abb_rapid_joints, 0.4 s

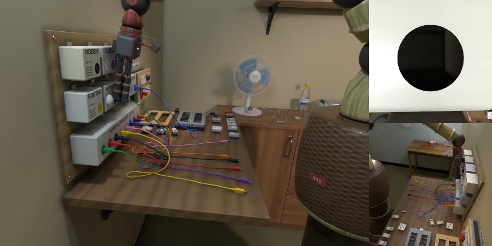R joints 25 37 18 62 -1 53 3, 740 -333 241, 15 -8 -98, -46 -89 1, 11. Torso joints 316. Base. Camera 859 451 405, -38 -87 -31, -92 38 4
MoveAbsJ [25.0,37.0,17.9,62.3,-0.9,52.5,2.7], vmax, fine, tool0;
g_MoveTo 10.6;
Set_torso [316.3];
Set_base [0.0,0.0,0.0];

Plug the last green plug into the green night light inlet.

MoveAbsJ [24.8,37.2,17.7,62.1,-1.3,53.2,3.0], vmax, fine, tool0;
g_MoveTo 25.6;
Set_base [-0.2,0.1,0.0];
